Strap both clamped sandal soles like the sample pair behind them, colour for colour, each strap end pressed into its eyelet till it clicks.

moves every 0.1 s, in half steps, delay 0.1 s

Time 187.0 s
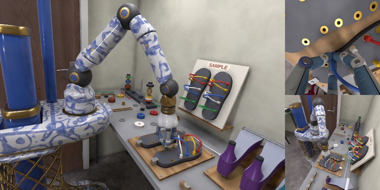C517 R533602401509600500585492447003t500491647i508506647m491505647e481477425

R521444494502532509500
R527464488500542510500
R528486490499542511500
R522502492499536508500
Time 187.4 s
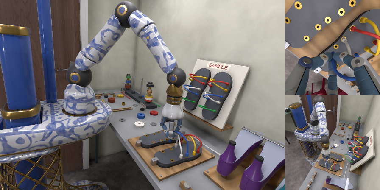C517 R536591399504600499573497432003t500491647i508506647m491505647e480475428

R515518496501528507500
R507522496501518504500
R504514499500508503500
hold
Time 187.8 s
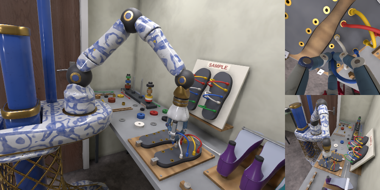C517 R540593398498600499558500418003t500491647i508506647m491505647e486480430

hold
R501516504509500508500
R504528507517500515500
R503528503514500511500
